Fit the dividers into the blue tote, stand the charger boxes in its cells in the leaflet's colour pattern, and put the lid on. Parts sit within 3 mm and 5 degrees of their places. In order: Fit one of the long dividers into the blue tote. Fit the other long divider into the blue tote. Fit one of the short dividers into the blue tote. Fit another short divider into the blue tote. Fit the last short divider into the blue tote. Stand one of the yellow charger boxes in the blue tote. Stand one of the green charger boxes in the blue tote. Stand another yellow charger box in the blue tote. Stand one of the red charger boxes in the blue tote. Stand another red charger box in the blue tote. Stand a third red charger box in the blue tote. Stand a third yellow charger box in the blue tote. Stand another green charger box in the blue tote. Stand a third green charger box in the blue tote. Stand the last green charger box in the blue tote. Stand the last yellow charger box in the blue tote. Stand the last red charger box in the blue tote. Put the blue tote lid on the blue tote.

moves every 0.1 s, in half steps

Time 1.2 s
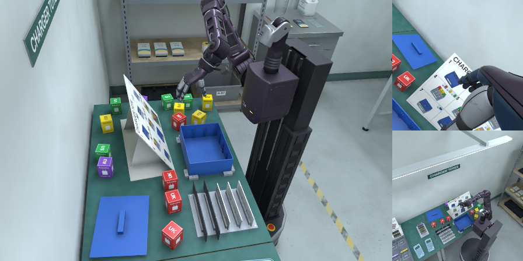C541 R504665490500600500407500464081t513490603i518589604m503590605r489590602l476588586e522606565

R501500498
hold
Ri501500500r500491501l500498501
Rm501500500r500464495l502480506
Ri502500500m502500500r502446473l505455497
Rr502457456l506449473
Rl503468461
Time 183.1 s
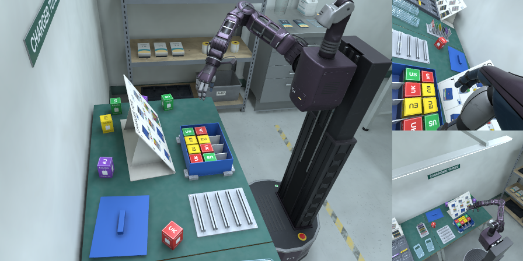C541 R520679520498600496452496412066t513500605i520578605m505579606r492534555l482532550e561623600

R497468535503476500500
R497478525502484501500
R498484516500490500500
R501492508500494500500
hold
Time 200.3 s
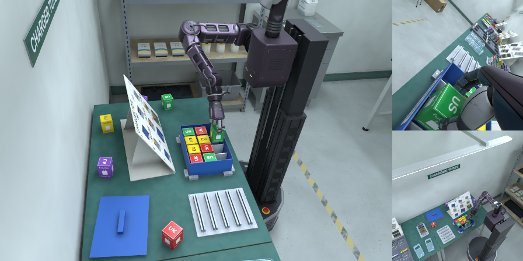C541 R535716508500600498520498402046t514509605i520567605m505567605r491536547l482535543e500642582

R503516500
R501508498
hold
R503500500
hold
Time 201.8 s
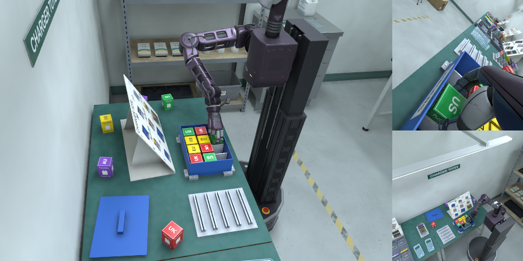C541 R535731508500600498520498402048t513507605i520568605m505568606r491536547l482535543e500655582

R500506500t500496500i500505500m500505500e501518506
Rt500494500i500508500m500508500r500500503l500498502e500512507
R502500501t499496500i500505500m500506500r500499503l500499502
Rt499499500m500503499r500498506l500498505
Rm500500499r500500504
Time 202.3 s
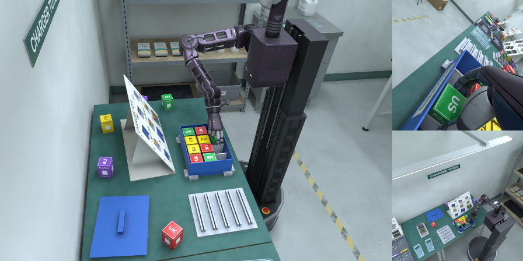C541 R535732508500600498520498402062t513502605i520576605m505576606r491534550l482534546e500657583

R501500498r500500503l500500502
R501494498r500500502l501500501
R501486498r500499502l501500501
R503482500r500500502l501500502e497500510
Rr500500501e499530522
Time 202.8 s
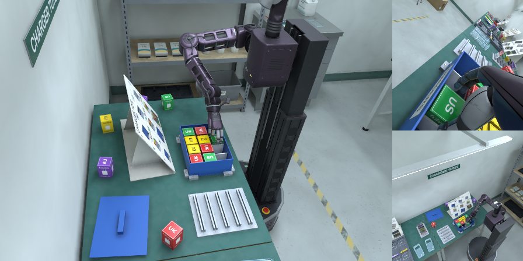C541 R535730508500600498520498402061t513503605i520576605m505576605r491534555l482533549e500656583

Rr500500501l500500501e503558530
R500500500e507570535
Re514580535
R501500498t500498500i500502500m500502500e520582531
R495486507t500497500i500503500m500503500e513552529
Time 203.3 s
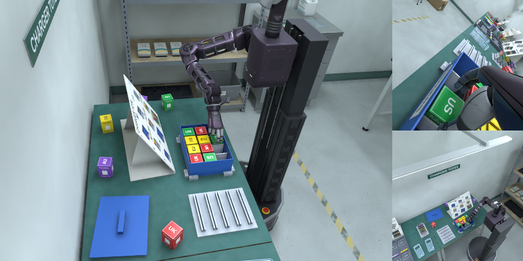C541 R535730508500600498520498402061t513502605i520576605m505576605r491534556l482533550e502673591

R487466518499502502500
R469460539
R449474567500502500500
R434488585
R429494592500502500500
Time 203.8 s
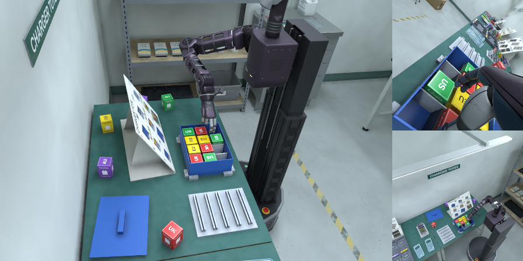C541 R526723520500600497518497402066t513500605i520579605m505579605r491534556l482533550e501670607

R428496591500502500500
R428496591501504498500
R428496591e520456588
R429496592
R428496591e533480580
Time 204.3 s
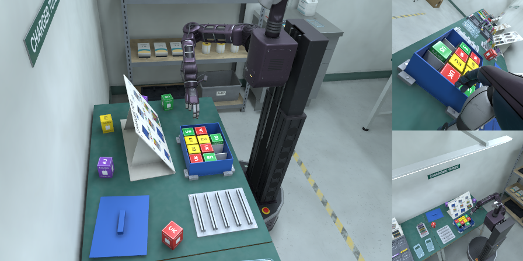C541 R508722544500600497516497401066t513500605i520579605m505579605r491534556l482533550e505660631

R428496591e538496574
R429496592500498500500
R428494594500496500500
R429494592502490501500
R432494589502486501500
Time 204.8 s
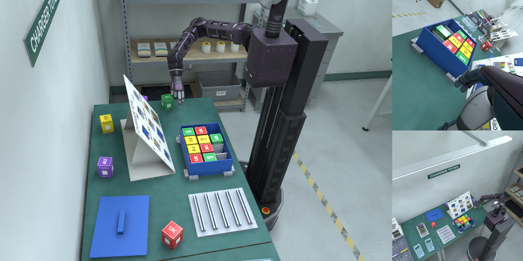C541 R489721568501600497519497402066t513500605i520579605m505579605r491534556l482533550e514660646

R433492583502480501500
R441492576500478500500
R452498564500478500500e493498493
R462508549502482501500e489496487
R476514530502486501500e489500485
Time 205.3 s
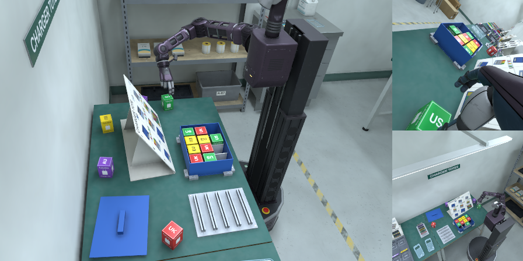C541 R475721586501600496535496406066t513500605i520579605m505579605r491534556l482533550e515660647

R492518511e493504490
R499514502
hold
hold
hold
R501506498
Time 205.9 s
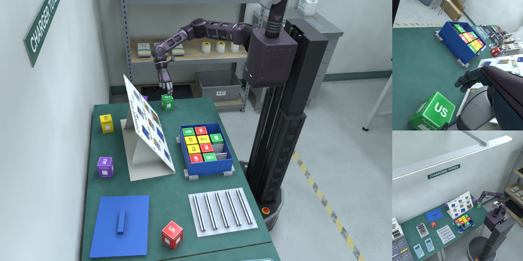C541 R474723588501600496538496408066t513500605i520579605m505579605r491534556l482533550e514661645

R501516498
R502528497
R502536497502502501500t500504500i500495500m500495500
R502536497
R503530500m500495500
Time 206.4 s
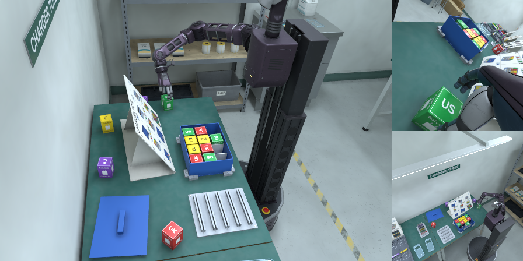C541 R474730587501600497537497407060t513502605i520575605m505575605r491534556l482533550e513664644

R503520500t500503500i500495500m500495500
R501514498t500503500m500495500
Rt500503500i500495500m500495500
Rt500503500i500495500m500495500
Rt500503500i500495500m500495500
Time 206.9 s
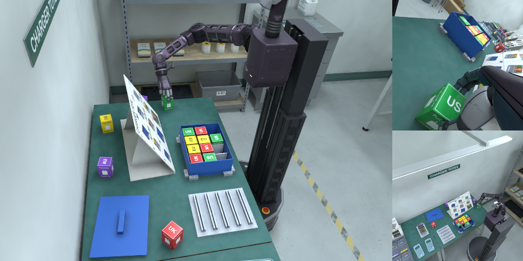C541 R474734587501600497537497407050t513506605i520569605m505569605r491534556l482533550e513666643

Rt500499500i499500500m501500500
Rt500509500i499497500m500497500r500500499l500500499
Rt501519498i499492499m500493498r500500497l500500498
Rt501525496i499488498m499488497l501500498
Rl501501498
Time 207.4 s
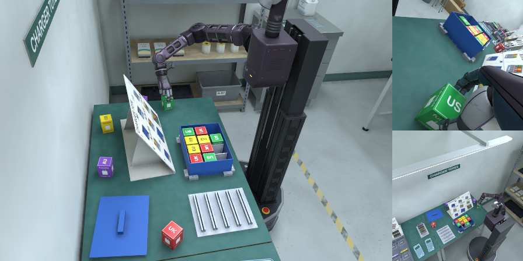C541 R474734588501600497537497407046t513509605i520567605m505568605r492534553l482533548e513666643

Rt501525496i499486498m500486497r500500498l501501498
R503492500r500500498
R503484500r500500498l500500498
R502464497r500500498l500500498
R505440493
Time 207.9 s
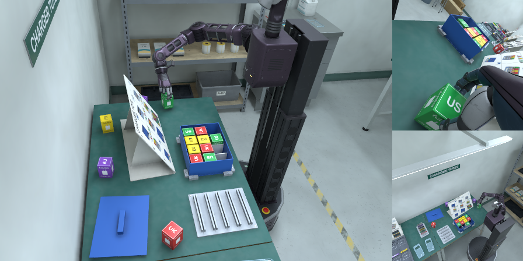C541 R474729587501600497537497407046t512508605i520566605m506567605r492534550l482534545e513665644

R510418485t502525495r500500498l500500498e503456517
R523404472
R535406451500502500500
R550422430501504498500r500501499l500501499
R559444414501506498500
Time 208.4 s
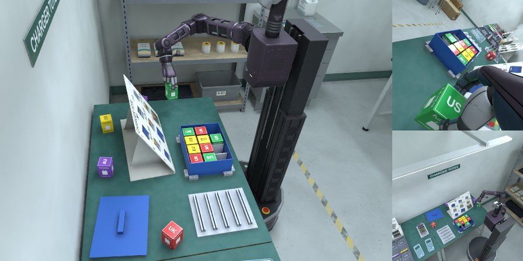C541 R482708576501600498535498406046t513508604i520566605m506567605r492534548l482534543e514655647

R566466405500506500500e482480477
R568482401500506500500e478486469
R569492400500506500500r500501499e471486457
R571498398498506499500e469488451
R571500401498506499500
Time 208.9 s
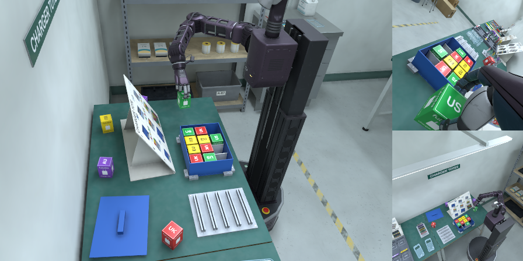C541 R498705552500600498530498405046t513508604i520566605m506567605r492536547l482535543e508650638

R571500401500506500500
R569498400500506500500
R571498398499506502500
R569498400499506502500
R571500401500506500500e479486392
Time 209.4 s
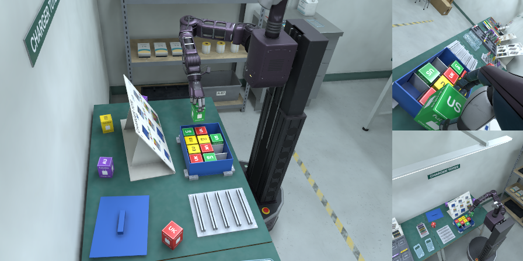C541 R513705529500600499526499404046t513508604i520566605m506567605r492536547l482535543e499648616

R572500399500506500500
R571500398500506500500
R571500398500506500500
R565500406499506502500
R559502414499506502500
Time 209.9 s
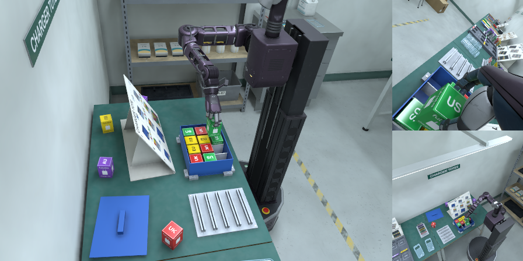C541 R532706503499600499521499402046t513508604i520566605m506567605r492536547l482535543e498648588

R547508431
R534518448500504500500
R522524469e512536467
R510522485e507538487
R504514498e503530500
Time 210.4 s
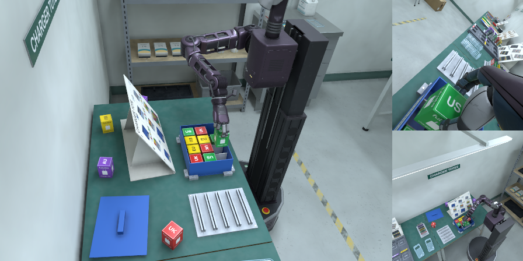C541 R538710493499600500519500402046t513508604i520566605m506567605r492536547l482535543e502655574

R502506501
hold
hold
R501502498499502502500e500512503
R501508498e502524504
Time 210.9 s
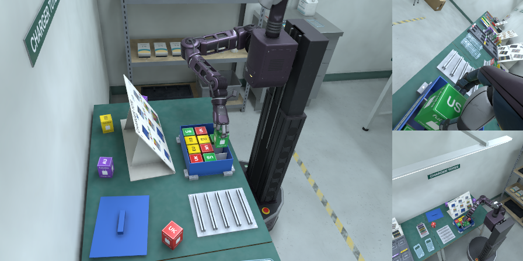C541 R538711493499600499518499402046t513508604i520566605m506567605r492536547l482535543e502657575

R503520500e505538503
R503530500e505542506
R503534500e505532503
R501530498
R501524498
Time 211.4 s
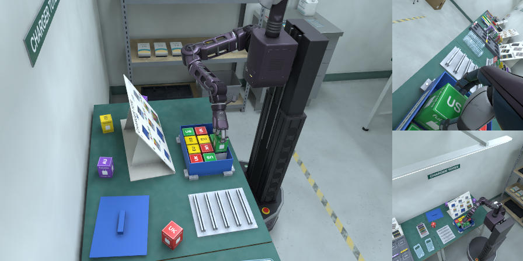C541 R538718493499600499518499402046t513508604i520566605m506567605r492536547l482535543e503666576

R501516498
R502508501t503525496i500488498m498487497
hold
hold
hold
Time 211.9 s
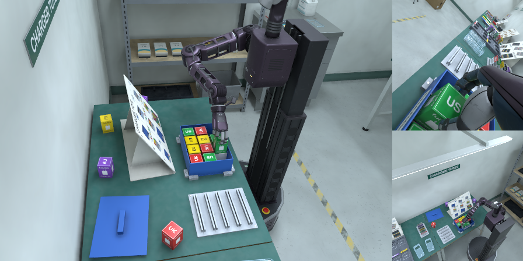C541 R538720493499600499518499402046t514508605i521566605m504566605r492536547l482535543e503667576

R501508498
R501518498
R503526500
R503528500t500526495i499488498
R503526500
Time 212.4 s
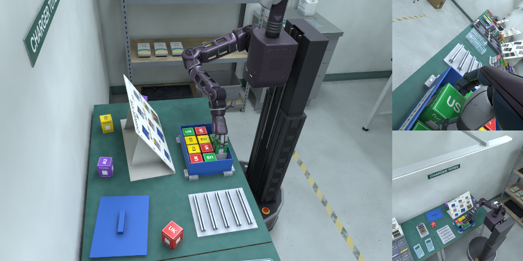C541 R538725493499600499518499402046t514508604i520566605m504566605r492536547l482535543e504670576

R500524500t500520498i499491499m500491498
R500520500t500507500i500497500m500497500
R500516500t501499500i500501500m500501500
R501510498t501497500i500503500m500503500
R503506500t501496500i500505500m500505500e504514505
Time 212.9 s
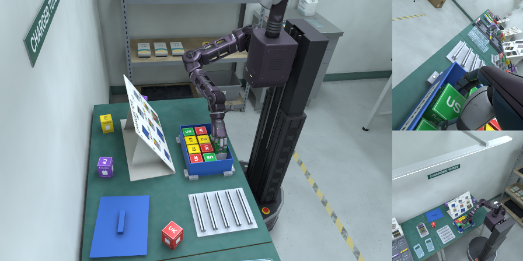C541 R538729493499600499518499402052t514505605i520569605m504569606r492536547l482535543e505673576

Rt500494500i500509500m500509500r500500503l500500502
Rt499497500i500507500m501507500r500499503l500499503
Rt499500500i500503500m501504500r500500504l500498505
Rt499502500r500500503l500499503
Rr500500503l500500503
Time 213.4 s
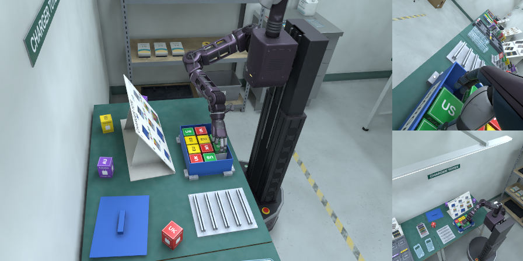C541 R538729493499600499518499402062t513502605i520576606m505576606r492535551l482533547e506675576

R500494500
R500486500r500500502
R497470505t500497500i500503500m500503500l501500501
R486452512499498502500r500499502l501499501
R469440527499496502500r500499501
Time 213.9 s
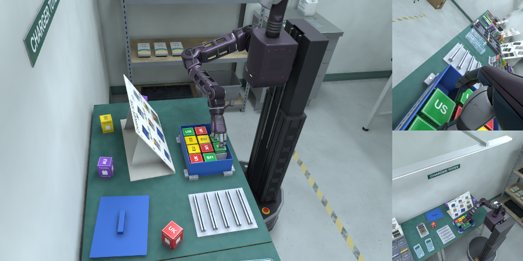C541 R537724494498600498519499402065t513501605i520578606m505578606r492535554l482533549e504671578

R449436544498494503500
R434436558498492503500
R429442565499490504500
R425444567499490504500
R425446567499490504500
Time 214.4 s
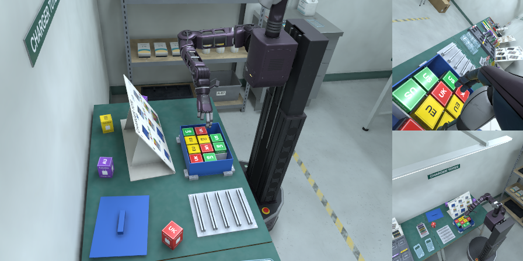C541 R519707510495600496526498404067t513500605i520578606m505579606r492534555l482533550e498657595

R423446566499490504500
R423446566499490504500
R422446567500490503500
R422446567499490504500
R422446567499490504500
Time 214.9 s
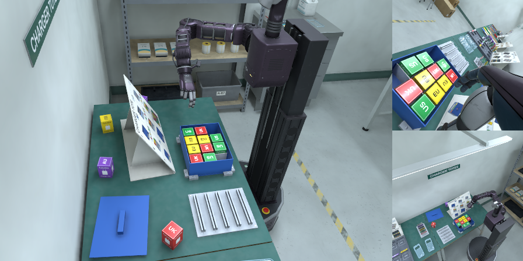C541 R499694527492599494535497406067t513500605i520578606m505579606r492534555l482533550e499650615

R425446567499490504500
R426446565499490504500
R425448564499490504500
R430450560499490504500e510482527
R436454555499492504500e506482516
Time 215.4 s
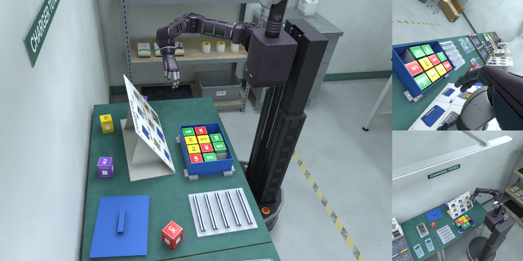C541 R480681544489599491543497410067t513500605i520578606m505579606r492534555l482533550e502647625

R449462544499494504500e505482511
R457470536499494502500e502484504
R471480526e504480505
R481482516500498503500e504480505
R491492509e500486500
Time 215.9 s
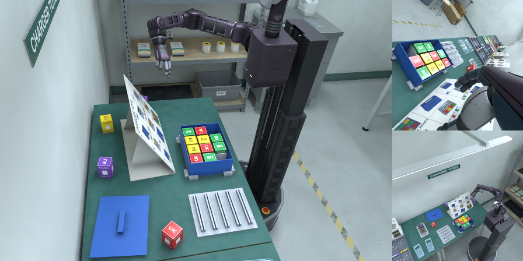C541 R472675551488599490546497411067t513500605i520578606m505579606r492534555l482533550e503642627

hold
R501498498500500500500
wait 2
B500501500
B497509500
B494522500
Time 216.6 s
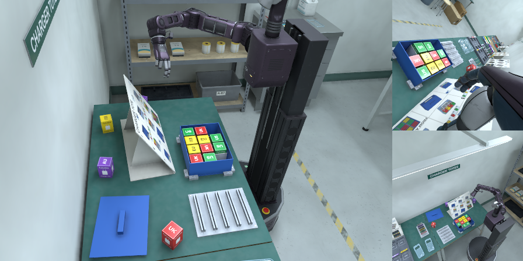C541 R471675551488599490546497411067t513500605i520578606m505579606r492534555l482533550e503642626

B491533500
B491531500
B495519500
B503507500
B515502500
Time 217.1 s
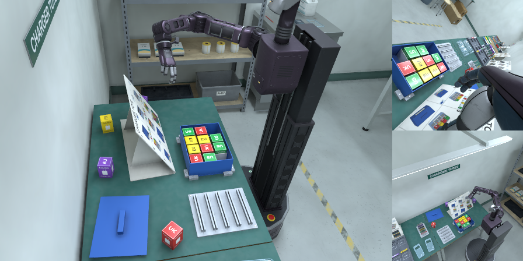C541 R478674538487599491546498411067t513500605i520579606m505579606r492534555l482533550e508642615

B527503500
B540507500
B549510501
B557511501
B562512501
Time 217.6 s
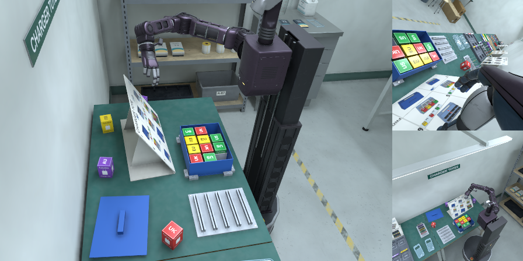C541 R458674532487599490546497411067t513500605i520579606m505579606r492534555l482533550e488642607

B563512500
B562512500
B559511501
B552510501
B544509501
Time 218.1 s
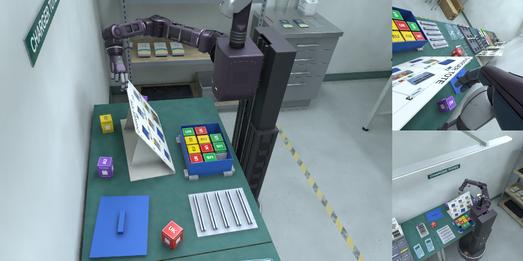C541 R428675520488599490546497411067t513500605i520579606m505579606r492534555l482533550e460642596

B533506500
B521504500
hold
hold
hold
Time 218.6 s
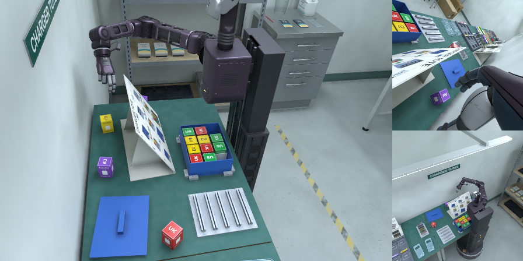C541 R419675516488599490546497411067t513500605i520579606m505579606r492534555l482533550e451642592

hold
hold
hold
hold
hold
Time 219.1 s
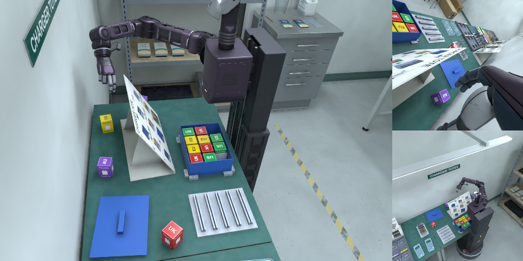C541 R419675516488599490546497412067t513500605i520579606m505579606r492534555l482533550e451642592

R498502506
R490508515500502500500
R479520529500506500500
R470532542499508502500
R460550555499510502500
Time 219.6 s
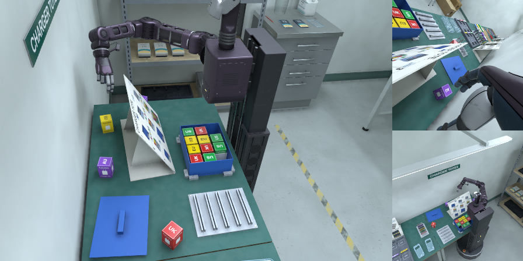C541 R415678522487599490544497410067t513500605i520579606m505579606r492534555l482533550e451644595

R457568560500510503500
R460584555500510503500
R466596547500508503500e508540516
R476602534e509540509
R484602523499504502500
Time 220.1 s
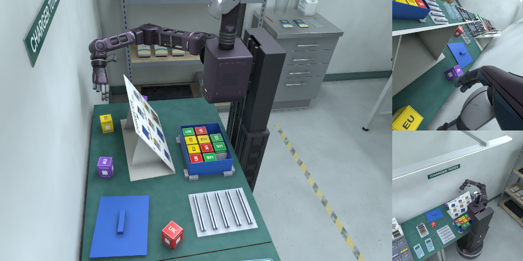C541 R406700535485598491537497407067t513500605i520579606m505579606r492534555l482533550e454654599

R492598511
R497588508502502501500
R500568503
R501554498
R502538497
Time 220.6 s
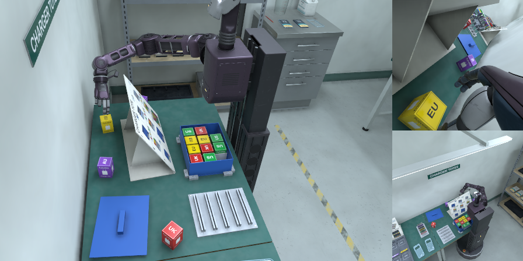C541 R404720537485598491536497407067t513500605i520579606m505579606r492534555l482533550e454665597

R501522498
R503510500
hold
hold
hold
R501504498
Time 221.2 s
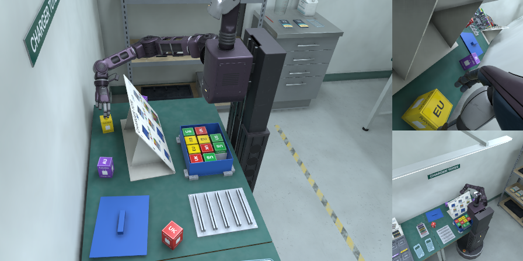C541 R404724537485598491536497407067t513500605i520579606m505579606r492534555l482533550e454667596

R501514498
R501528498
R501538498500502500500t500505500i500496500m500496500
R502538497e501514491
R503530500i500496500m500496500
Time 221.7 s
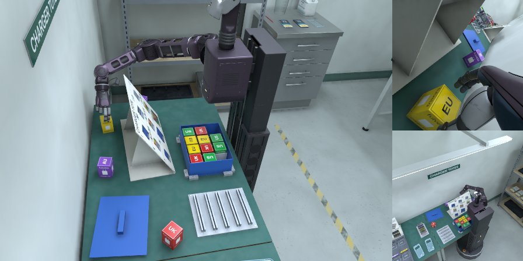C541 R404731537485598491535497406060t513503605i520576606m505576606r492534555l482533550e454670594

R503520500t500504500i500496500m500495500
R503514500t499504500i500496500m500495500
Rt499504500i500496500m500495500
Rt500504500i500496500m500495500
Rt500504500i500496500m500498500
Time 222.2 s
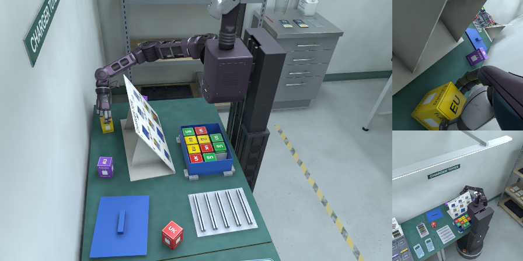C541 R404734537485598491535497406050t512508605i520570606m505570606r492534555l482533550e454671593

Rt500499500i499500500
Rt500509500i499496500m500495499
Rt501518498i499492499m500491498r500500498l500500498
Rt502526496i499488499m500488497
Rm500488497r500500498l501500498
Rt502525495i499487498m500486497r500500498l501501498
R502494497r500500498
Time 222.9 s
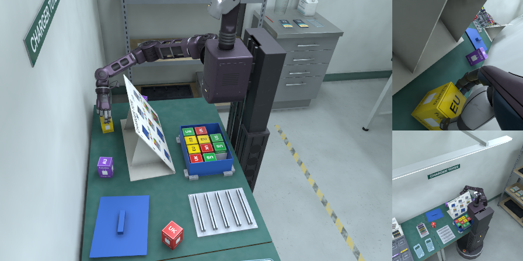C541 R404734537485598491535497406046t513510605i520569605m505569605r492534553l483533547e454671593

R502484497r500500498l500500498
R503464500
R503442500t501525495r500500498l500500498
R503420500
R501400498e496450519
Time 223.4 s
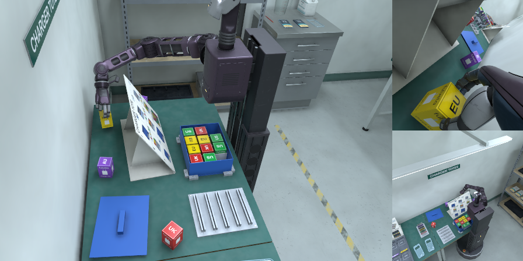C541 R404724537485598491535497406046t513510605i520568605m506568605r492534550l482533545e454667596

R504388498r500501498l500501499e498442520
R504382498e497442515
R504382501e501442516
R506382502500502500500
R513382507500504500500r499501499l500501499
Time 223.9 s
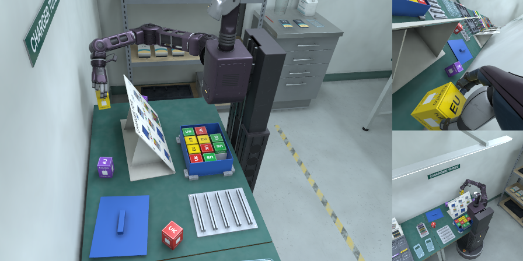C541 R404698537484598491535497406046t513510605i520568605m506568605r492535548l482534544e454652600

R521384512500508500500
R530390519500514500500
R539394528500520500500e534450549
R547406534500524500500e542444555
R550424536498524499500e548454557
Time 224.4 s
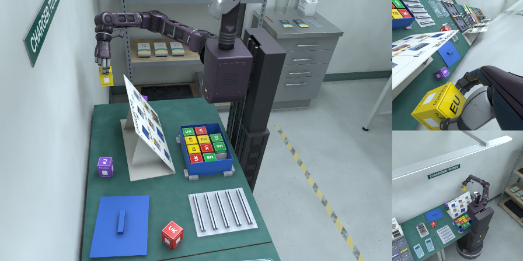C541 R412668543483598493522497402046t513510605i520568605m506568605r491536547l482535543e461639610

R549444535500524497500e546472550
R542458530501520498500e540484541
R533472523501516498500
R522482514500510500500
R513490507500506500500
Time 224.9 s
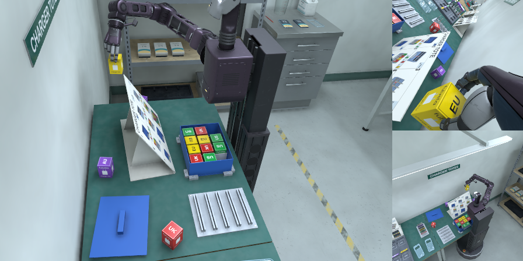C541 R421659551482598496506497400046t513510605i520568605m506568605r491536547l482535543e470635619

hold
hold
hold
B498502500
B493509500
B486519500
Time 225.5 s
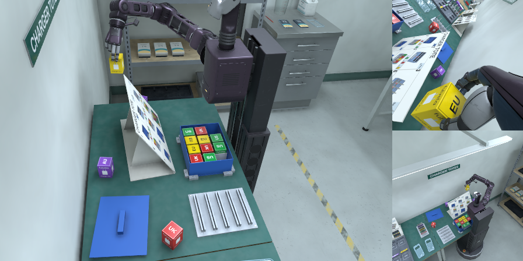C541 R422659551483598496505497400046t513510605i520568605m506568605r491536547l482535543e471635619

B479530500
B472539500
B466545501
B462551501
Rt501525495i500488499m499487497 B460554500
